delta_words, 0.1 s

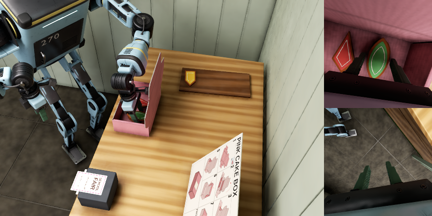R -476 956 774, 0 100 0, 71 0 -71, 40. L -109 1091 877, 26 97 -5, -19 1 -98, 64. Base. Camera 1118, 0 77 64, 100 1 0

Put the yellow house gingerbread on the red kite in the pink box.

R right 0 L up 6 tipaway 0 B500500500
